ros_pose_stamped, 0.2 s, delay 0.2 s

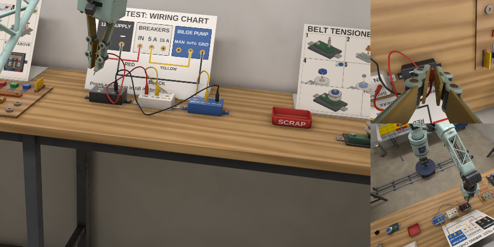R 1147 142 141, 22 16 -96, 29 93 22, 11. Camera -375 -324 586, 92 11 -37, 14 -99 7
pose: {position: {x: 1.1467, y: 0.1416, z: 0.1414}, orientation: {x: 0.156, y: 0.978, z: 0.095, w: 0.096}}
gripper: {position: 0.0106}

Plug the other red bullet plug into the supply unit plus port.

pose: {position: {x: 1.1780, y: 0.1398, z: 0.1086}, orientation: {x: 0.056, y: 0.977, z: 0.034, w: 0.202}}
gripper: {position: 0.0000}
